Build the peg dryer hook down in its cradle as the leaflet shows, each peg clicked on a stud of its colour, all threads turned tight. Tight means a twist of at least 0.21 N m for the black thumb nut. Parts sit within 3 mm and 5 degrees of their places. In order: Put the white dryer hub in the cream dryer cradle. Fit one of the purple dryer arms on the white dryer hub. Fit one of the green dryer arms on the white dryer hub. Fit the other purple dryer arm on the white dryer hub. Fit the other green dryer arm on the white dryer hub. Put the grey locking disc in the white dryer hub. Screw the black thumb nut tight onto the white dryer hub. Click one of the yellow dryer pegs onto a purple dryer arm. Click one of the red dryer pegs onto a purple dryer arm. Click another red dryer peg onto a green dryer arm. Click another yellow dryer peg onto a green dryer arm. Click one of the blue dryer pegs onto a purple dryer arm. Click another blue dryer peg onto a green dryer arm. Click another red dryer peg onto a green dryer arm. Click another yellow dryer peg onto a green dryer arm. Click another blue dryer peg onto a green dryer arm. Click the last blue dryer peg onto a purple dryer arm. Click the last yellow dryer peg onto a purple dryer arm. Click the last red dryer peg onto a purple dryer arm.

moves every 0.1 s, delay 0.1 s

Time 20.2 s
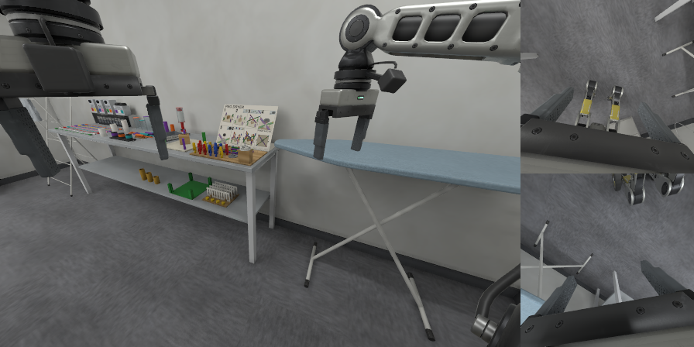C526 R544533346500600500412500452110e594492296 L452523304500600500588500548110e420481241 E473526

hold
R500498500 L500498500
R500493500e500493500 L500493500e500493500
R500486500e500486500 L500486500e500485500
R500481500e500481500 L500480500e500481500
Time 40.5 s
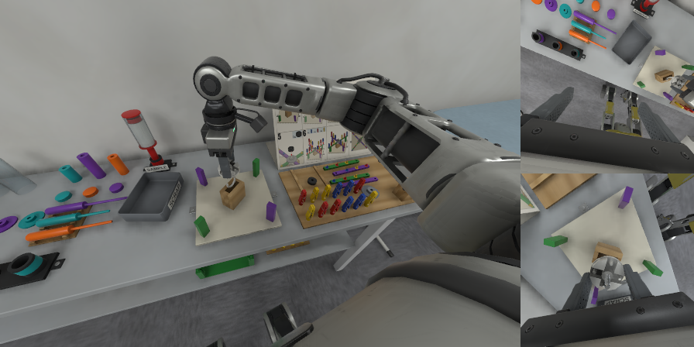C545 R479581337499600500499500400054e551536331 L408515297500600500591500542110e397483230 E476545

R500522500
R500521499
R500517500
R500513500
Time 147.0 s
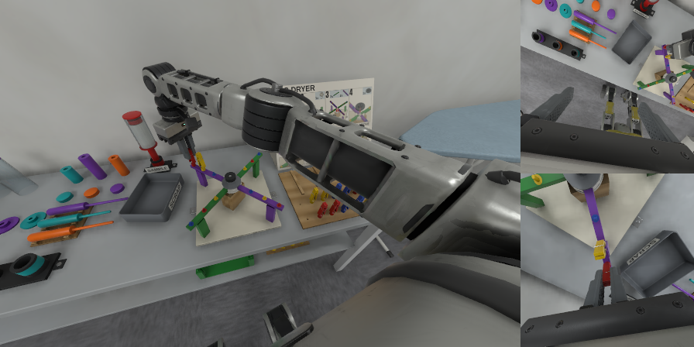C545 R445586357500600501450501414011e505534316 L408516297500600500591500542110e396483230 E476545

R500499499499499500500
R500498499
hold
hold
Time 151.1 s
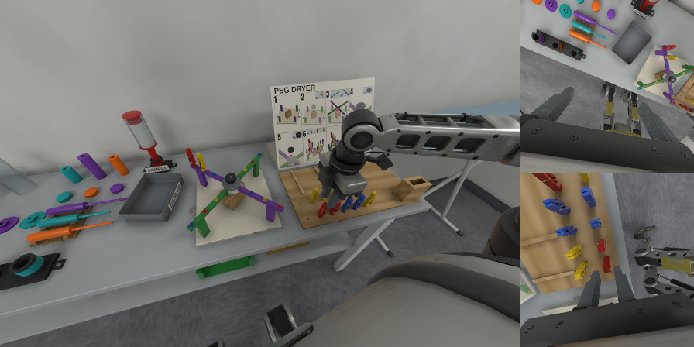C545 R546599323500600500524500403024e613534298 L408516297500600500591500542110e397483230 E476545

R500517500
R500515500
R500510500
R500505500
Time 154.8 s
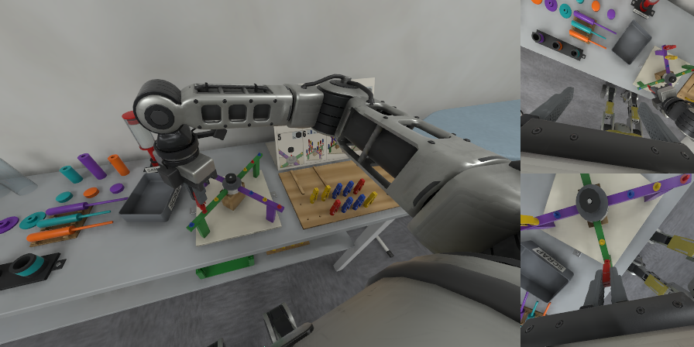C545 R465583313500600500586500449011e535535330 L408516297500600500591500542110e397483229 E476545

R500505500
R500505500
R500507500
R500510500
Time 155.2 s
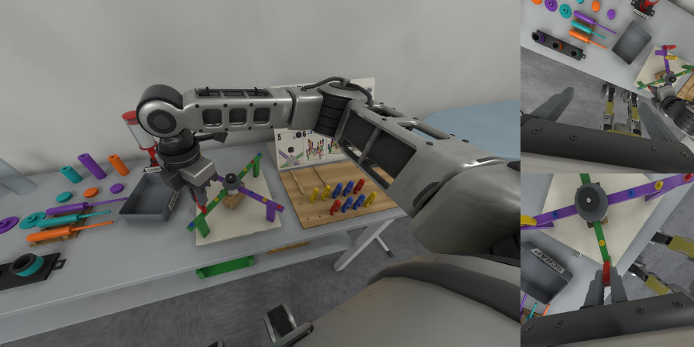C545 R465584313500600500586500449011e535536330 L408516297500600500591500542110e397483229 E476545

R500513500
R500517500
R500516500
R501512500
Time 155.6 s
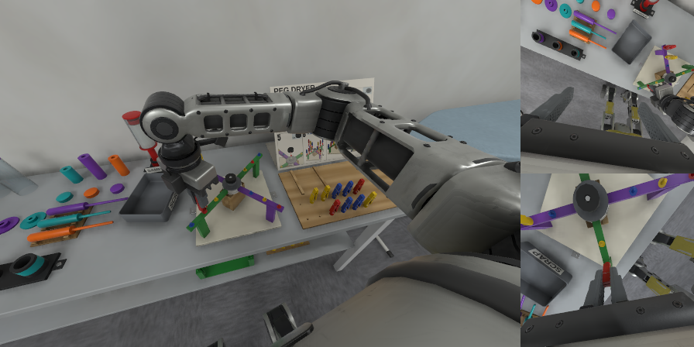C545 R465587313500600500586500449011e535538330 L408516297500600500591500542110e396483230 E476545

R501505500
R500499500
R500497500
hold
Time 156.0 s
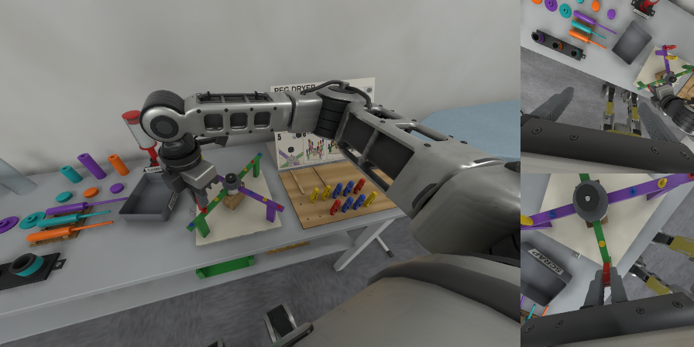C545 R465586313500600500586500449011e535538329 L408516297500600500591500542110e397483229 E476545

hold
hold
R500501500
R500501500500500500513
R500501500
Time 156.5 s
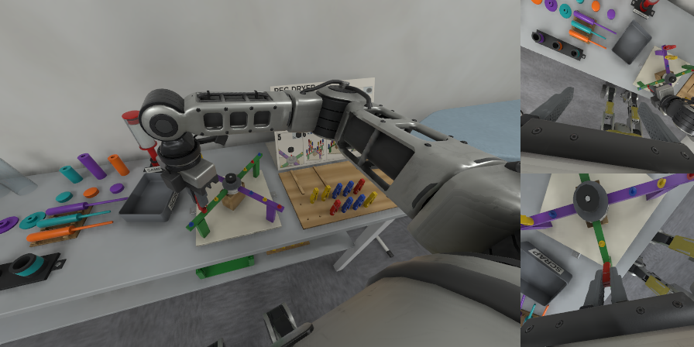C545 R465586313500600500586500449011e535538330 L408516297500600500591500542110e397483229 E476545

hold
hold
R500498500
R500488500
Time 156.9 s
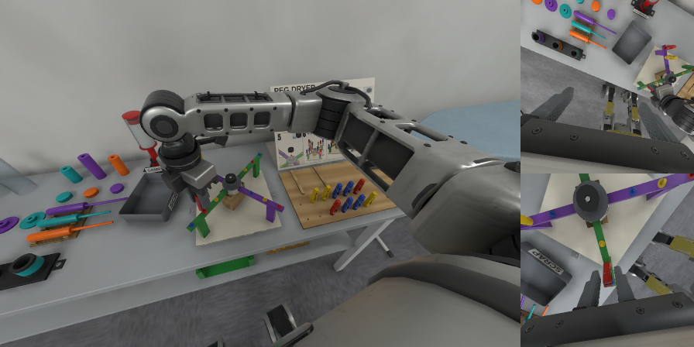C545 R465586313500600500586500449024e535538330 L408516297500600500591500542110e397483229 E476545

R500477500
R501468500
R505465501500501500500
R520480506500505500500
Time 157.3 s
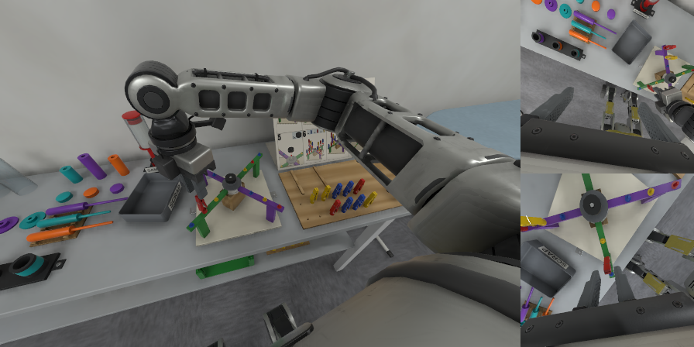C545 R466575313500600500586500448024e535533330 L408516297500600500591500542110e397483229 E476545

R536498511500510500500e535498505
R544510513500513500500e547503504
R545515513500513500500
R545517512500513499500
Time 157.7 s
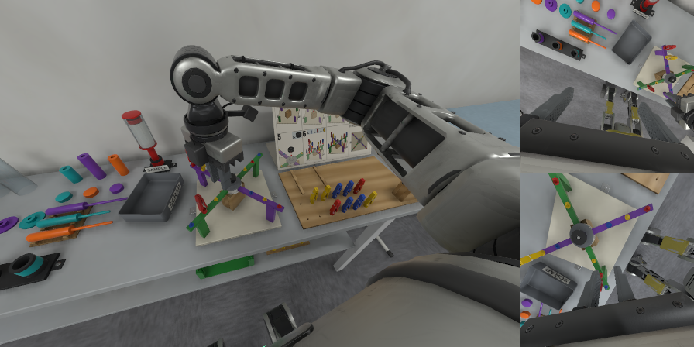C545 R479573317499600500578501438024e548531332 L408516297500600500591500542110e397483229 E476545

R545517513500513499500
R545517513500513500500
R545517513499513500500
R545517513499513499500
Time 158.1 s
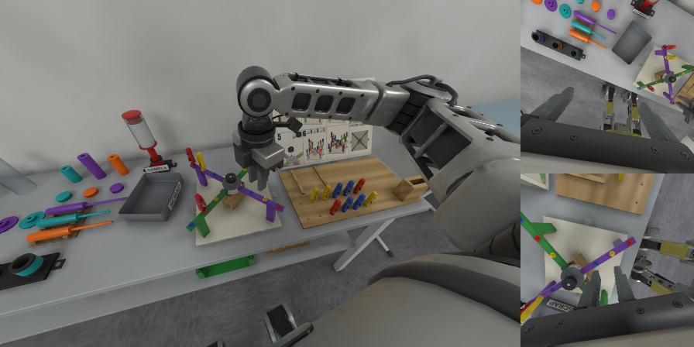C545 R499581323500600500564501423024e570535329 L408516297500600500591500542110e397483229 E476545

R545516513500513499500
R545516513500513500500
R545517513500513500500
R545517513500513500500
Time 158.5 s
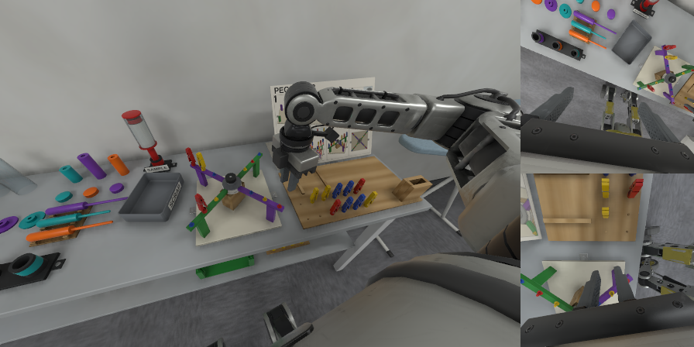C545 R521589330500600500545500411024e590538320 L408516297500600500591500542110e397483230 E476545

R544516513500512499500
R540514511500511499500
R533512509500510500500
R519507506501506500500
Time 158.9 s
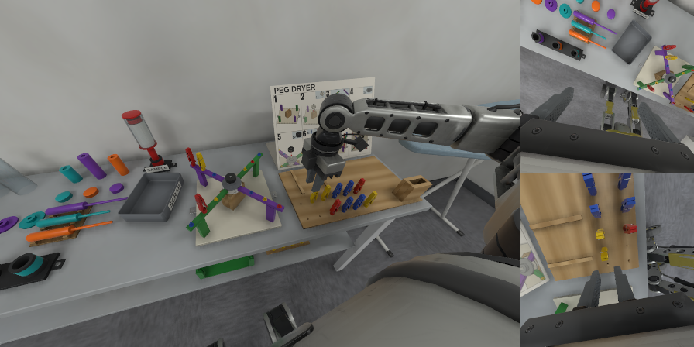C545 R538595335500600499530499405024e605537309 L408516297500600500591500542110e397483229 E476545

R506502502
hold
R500500500
R500501500
R500508500
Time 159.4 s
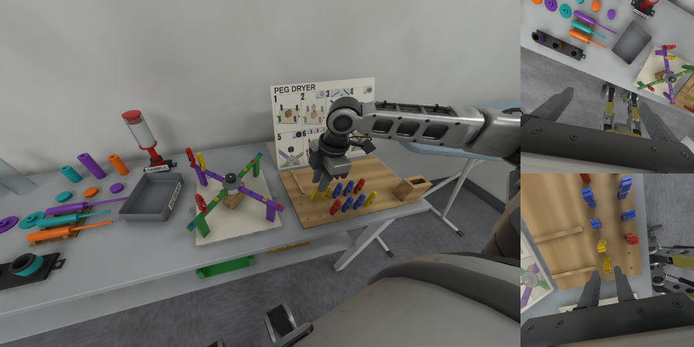C545 R543597336500600500525500403024e608536305 L408516297500600500591500542110e397483230 E476545

R499515500499499500500e499500502
R499517500
R500517500
R500514500
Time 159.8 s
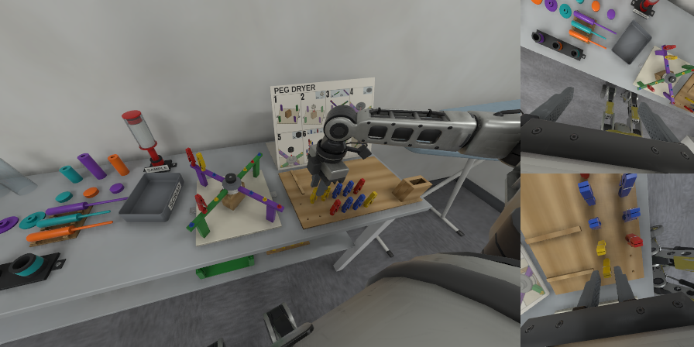C545 R543603336500600500526500403024e607537306 L408516297500600500591500542110e397483229 E476545

R500510500
R500505500
R500502500
hold
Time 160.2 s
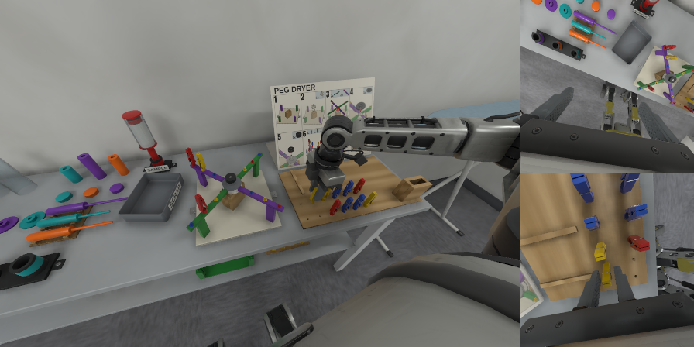C545 R543607336500600499526499403024e607538306 L408516297500600500591500542110e397483229 E476545

R500500500500500500476
hold
hold
hold
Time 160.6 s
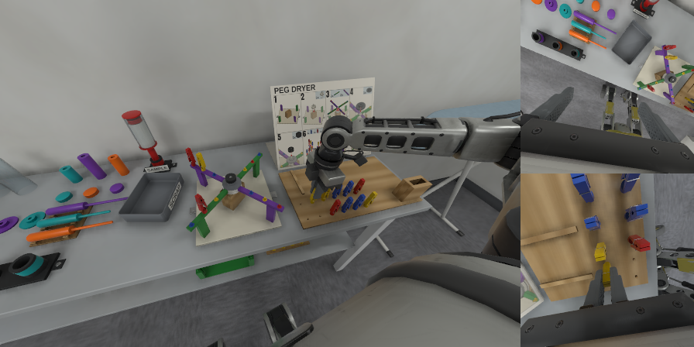C545 R543607336500600499526499403011e607538306 L408516297500600500591500542110e397483229 E476545

R500498500
R499488500
R497476500500499500500
R489468498500496500500
R478465496500493500500
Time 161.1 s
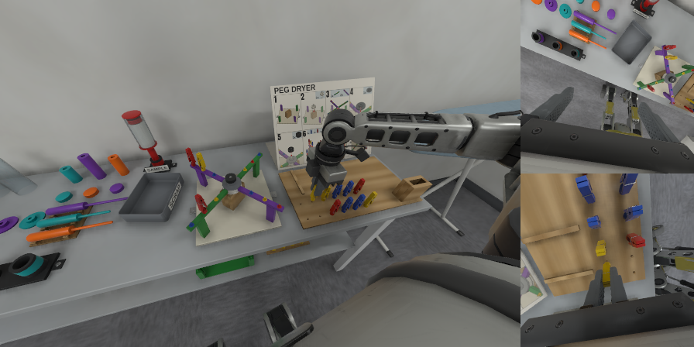C545 R542602336500600500526500404011e607537306 L408516297500600500591500542110e397483229 E476545

R465472494500489500500
R456481492500487500500
R451486491500486500500e461501531
R450487491500485500500e456498530
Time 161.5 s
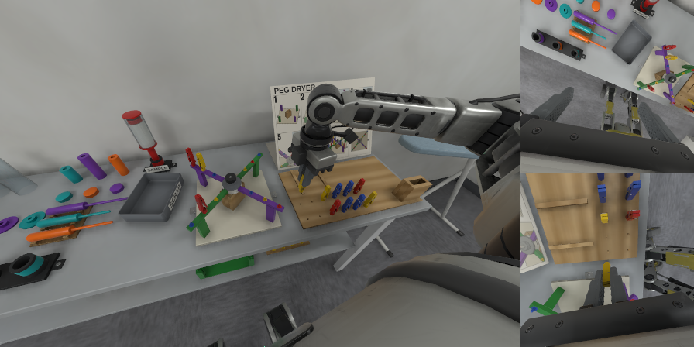C545 R528590333500600500541500409011e598537315 L408516297500600500591500542110e397483229 E476545

R451487491500485500500
R451488491500485500500
R450487491500485500500
R450487491500485501500
